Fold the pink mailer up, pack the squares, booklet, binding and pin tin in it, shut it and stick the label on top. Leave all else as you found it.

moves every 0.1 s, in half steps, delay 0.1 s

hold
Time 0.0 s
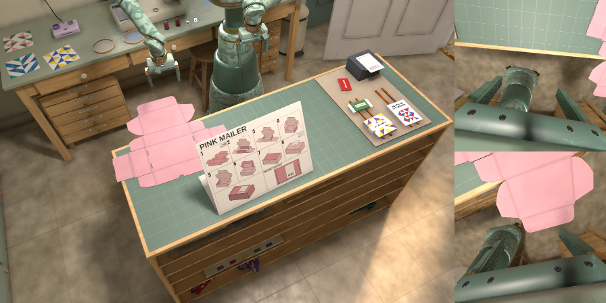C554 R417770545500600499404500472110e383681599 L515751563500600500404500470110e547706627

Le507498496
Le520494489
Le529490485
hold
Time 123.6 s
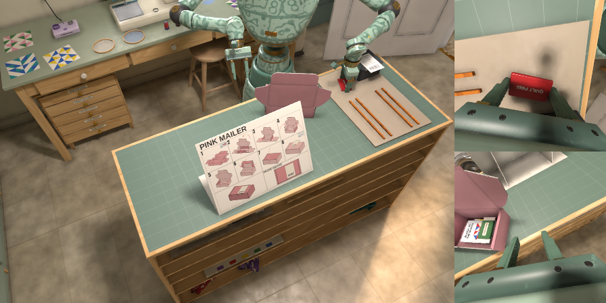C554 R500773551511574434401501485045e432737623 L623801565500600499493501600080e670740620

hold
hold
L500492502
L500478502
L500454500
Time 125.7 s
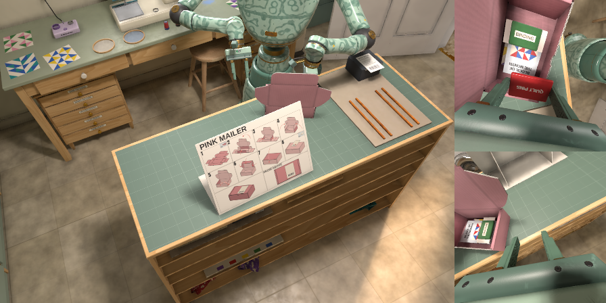C554 R500773551510574434401501486045e432737622 L567780541496600501507499600079e628744573

hold
hold
hold
hold
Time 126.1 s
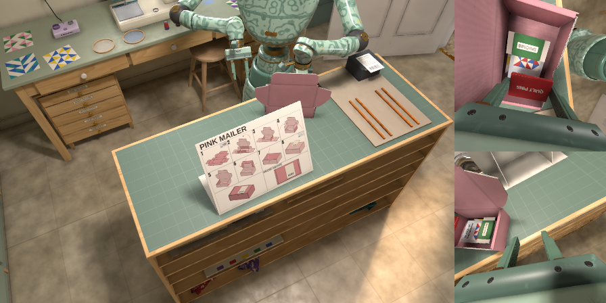C554 R501773551511574434401501485045e432737622 L564780539500600500507500600079e625744572

hold
hold
L500500502
L499500502
hold
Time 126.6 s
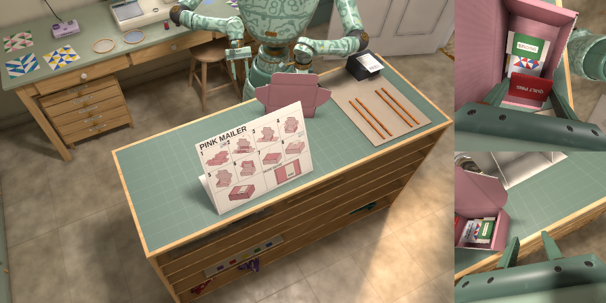C554 R500773551511574434401501485045e432737622 L564780540500600500507500600079e625744572

hold
hold
L500522490500502500500e486522512
L500546482500504500500e479540522
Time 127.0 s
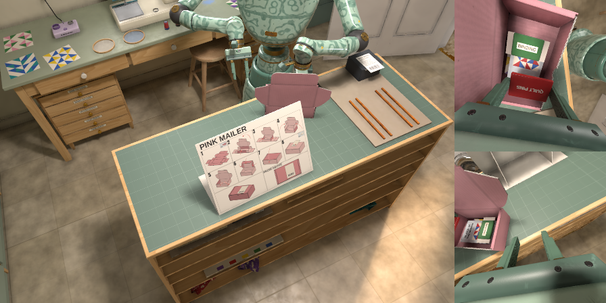C554 R500773551511574434401501485045e432737622 L564782539500600500508500600079e624746573

L501558487e482542527
L501556496e488536526
L500548502e491530523
L500538502e492522518
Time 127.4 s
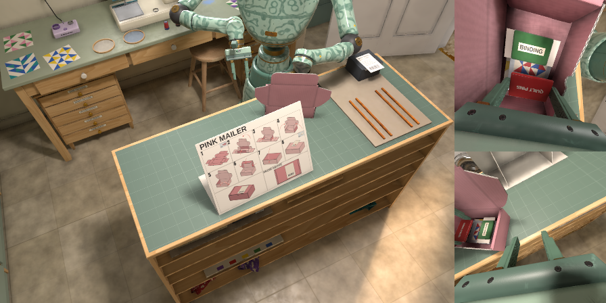C554 R500773551511574434401501485045e432737622 L564793537500600500509500600079e621753578

L500524502e495514512
L500514502500500500510
hold
L500500500
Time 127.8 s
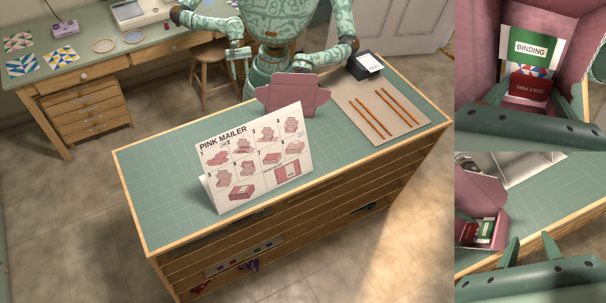C554 R500773551511574434401501485045e432737622 L564797537500600500509500600089e620755580

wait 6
L502498500
hold
hold
hold
L500472502
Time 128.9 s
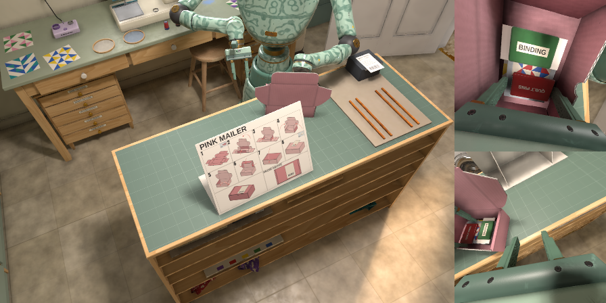C554 R500773551511574434401501485045e432737622 L564797537500600500509500600089e620755580

R500498498501496504500 L500444502
R501492485507484513500 L503424503
R503484470514470523500 L510420508500500502500
R503480460516462525500 L530432511505504511500
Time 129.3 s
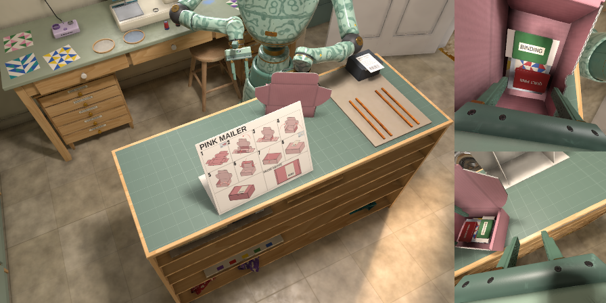C554 R500772549511577437403496478045e433733618 L564785538500600500509500600089e625747574

R503478460518458522500 L551448514507508521486e566484517
R503476462519456518500 L564456511508508525500e573494529
R505474464517456512500 L567456506508506523472e571488530
R503474462516456506500 L566458494507502521500e562482526
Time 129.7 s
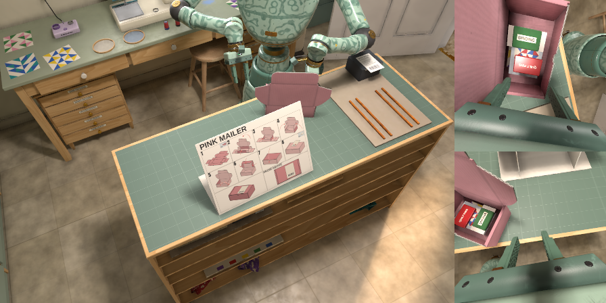C554 R501767541516586452416486448045e436723610 L575774540486599504514498599063e639744579

R502472465515454501500 L566460482509500520486e553480522
R504472466511452495500 L564462474510498522500e541480517
R504474468510450489500 L559462465508496525500e532482513
R505472470506452484500 L554464458507496527500e520486507
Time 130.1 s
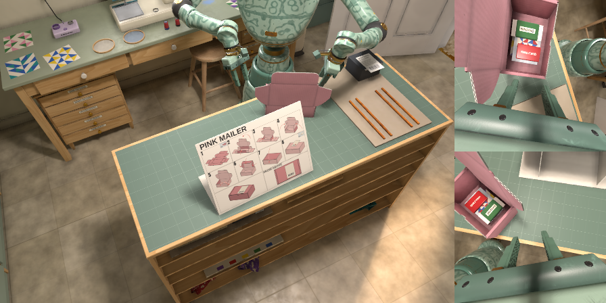C554 R502762533530590469438493421045e441719605 L589765536470595509515495599047e649740583

R505474472503452481500 L548464451505494530500e509490502
R508476473498452476500 L540466445502494533500e499496496
R511480477494454468500 L530468439499494537497e487500489
R511484479491458463500 L520472438497494540500e478506485
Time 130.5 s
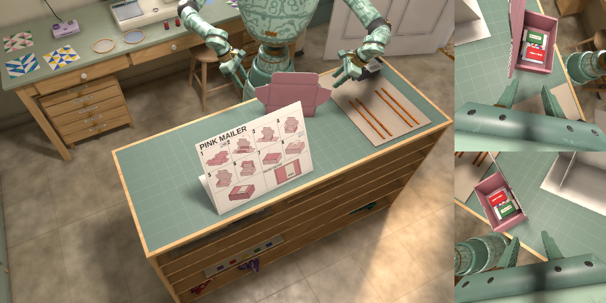C554 R503757527553584485469502405045e448721600 L599758525448585510512495599047e649738582

R512486483489464464500 L513476443497494540500e471508484
R508492492492478477500 L506486466498496525500e481506490
L501496489498498509500
hold
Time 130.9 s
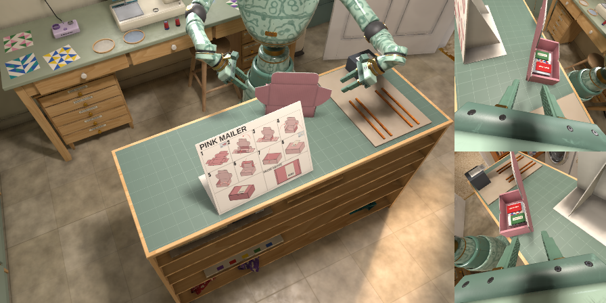C554 R505754523571570494491501400045e454722598 L602753515430571507510499600044e645739579

R499498502498500500500
hold
L500500500
hold
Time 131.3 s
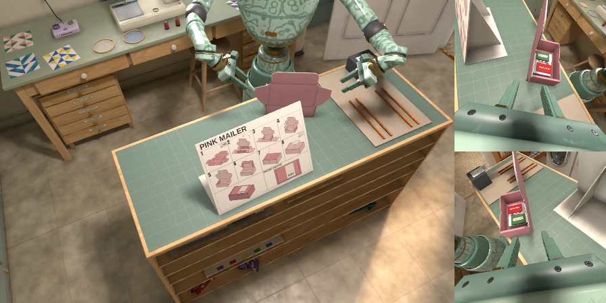C554 R505754524571570493491500400045e454723598 L601754515430571507509500600044e645739579

hold
hold
hold
R498498500
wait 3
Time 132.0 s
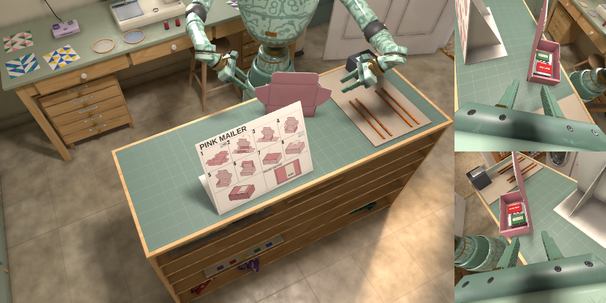C554 R505754524571570493491500400045e454722598 L601754515430571507509500600044e645739579

Le509492502
L500498500e522480505
Le532468506
Le534464506
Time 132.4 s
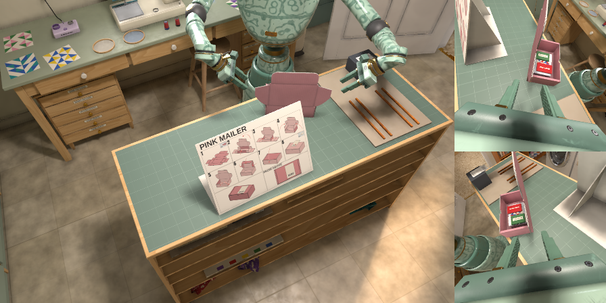C554 R505754524571570493491500400045e454722598 L601753515430571507509500600044e649736580

Le532462506
L500498502e528462505
Le524460504
Le517468504
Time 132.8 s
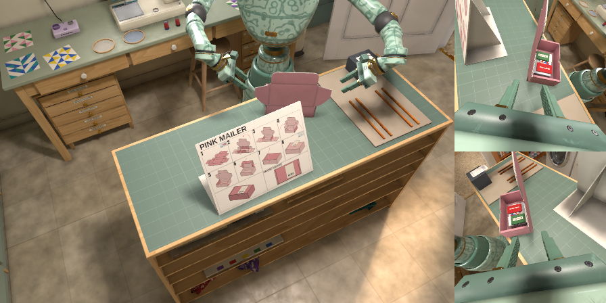C554 R505754524571570493491500400045e454722598 L601753515430571507510500600044e655727581

hold
hold
R500500500
hold
R500498502500500500491 L500498502500500500492
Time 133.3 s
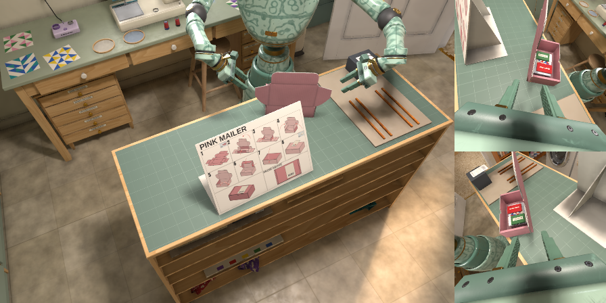C554 R505754523571570493491500400045e454722598 L601753515430571507509500600044e656725581

R516512500502500501500 L486512501
R540534496504498501490 L466532502502502500490
R554546495 L454546505
R552548495500500500492 L452548508502502501492
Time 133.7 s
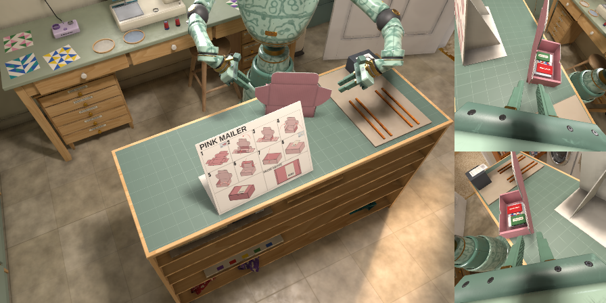C554 R510759523571571496492502400026e460724596 L597758515430571508510499599026e653729580

R541540498 L459540508
R529528501 L469530508
R518516500 L483516504
L492506502
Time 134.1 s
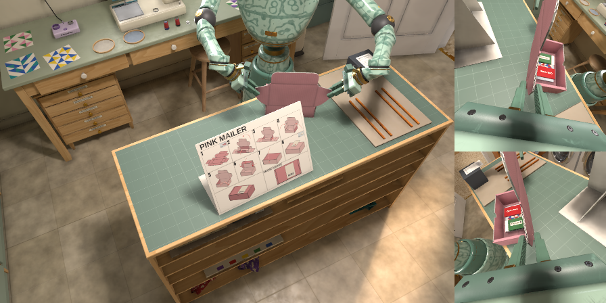C554 R518767522571571495492502400018e465727596 L589766516430570509511498599018e650733580

R502500501
R500498502500500500482 L500500502500500500482
hold
hold
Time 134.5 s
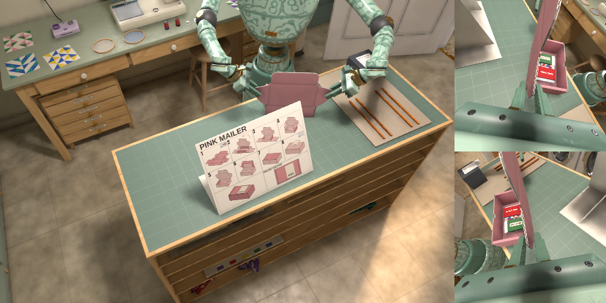C554 R519767522571571495492502400002e465727595 L588766516430570509511498599003e650733580

L500498500
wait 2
R499498502500504500500 L500498502500496498500
R500500508499520502500 L500498510498480499500
R502500516497538503500 L502500518498462499500
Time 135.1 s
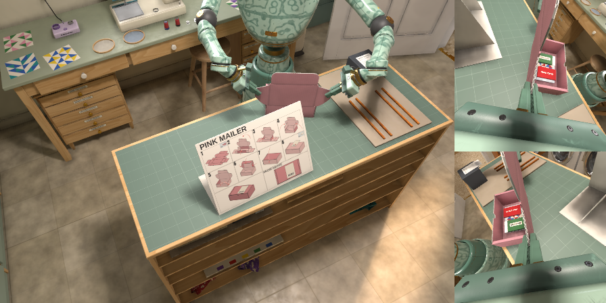C554 R519767522570571493489502401002e461729597 L588766516429571506508499600002e653733582

R506502525494558501500 L500500527496442499500
R509502527494570501500 L499502529496426499500
R513504528494572499500 L495504530496424501500
R515504527493570498500 L493504529496428501500
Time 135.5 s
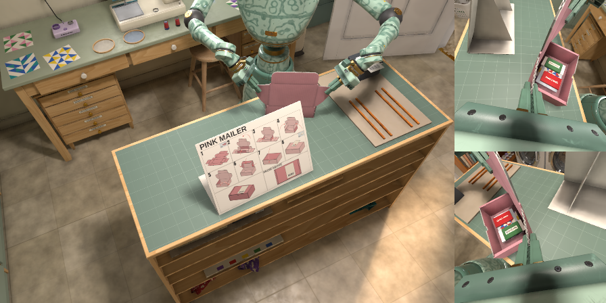C554 R520767527559570461448498415002e446735608 L588766521434570472463503593002e667728597

R518506522493568498500 L488506528497432503500e518498531
R519506518493566498500 L483506525495434505500e490558527
R522506515491568496500e557568507 L482506521493432506500e461604526
R526506512488572495500 L480506519492428508500e432630523
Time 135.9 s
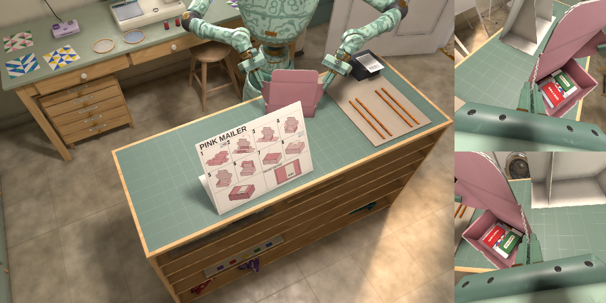C554 R524768532534566433413495451002e450745612 L585767527455566439423505563003e666738604

R525506510486568493500 L479506515488430511500e411630522
R521506509486558493500 L481506513486440512500
R515508511482544494500 L486508512484454510500
R510512514474526496500 L493512514475474508500
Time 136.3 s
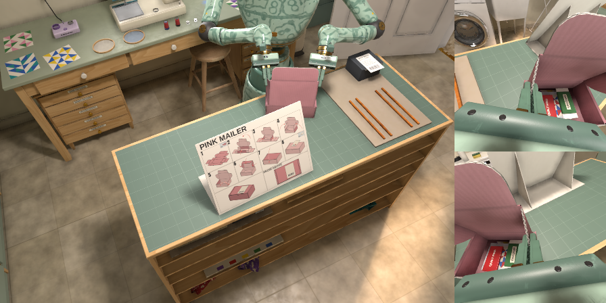C554 R529769535501557418400498497002e469758614 L581768530485557419402502520002e648762609

R504516517467510500500 L498516519468488506500
R500520518462504503500e481514525 L503520520462496505500e521502551
R500522518458502504500 L502524518460498504500e522498548
R500524516460502504500 L504524516462498503500
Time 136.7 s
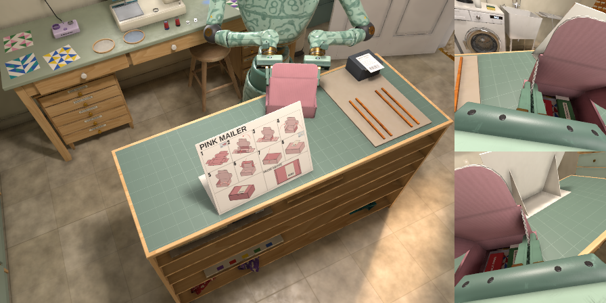C554 R530773538495535407400499505002e467762620 L580772534489534407401501512002e650763620

R499520513468500504516 L501520514469500501500
R499510506 L502512508
L501504504
R500500500
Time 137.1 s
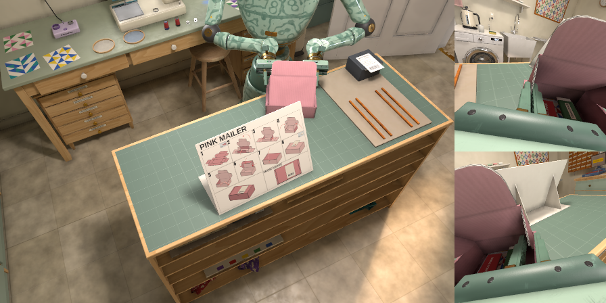C554 R530776541495518402400498505018e467763622 L581775536489517402401502512002e650764624

R500498510500502500508
R502494533
R499490548500494500500
R490488552498480500500
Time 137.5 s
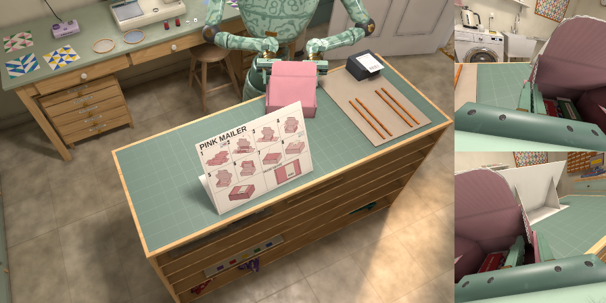C554 R530775545495518402400498505026e465765625 L581775536489518402401502512002e650764624

R489476540507474502500e429472503
R492454518522478507500e447460478
R502436501532478515506e468454461
R510428498534472521500e474446451
